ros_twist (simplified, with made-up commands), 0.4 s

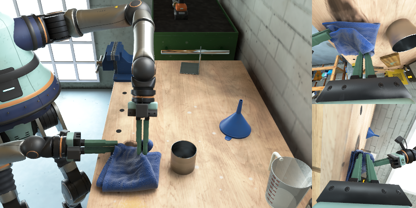R 472 190 39, 47 87 -14, -7 19 98, 10. L 571 230 77, 41 -33 -85, 63 77 0, 5. Camera 1048 -87 652, -64 49 -58, 60 80 0

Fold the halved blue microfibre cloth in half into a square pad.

right_twist: {linear: {x: 0.001, y: 0.000, z: -0.005}, angular: {x: 0.00, y: 0.00, z: 0.00}}
right_gripper: {position: 0.010}
left_twist: {linear: {x: 0.000, y: 0.000, z: 0.000}, angular: {x: 0.00, y: 0.00, z: 0.00}}
left_gripper: {position: 0.000}
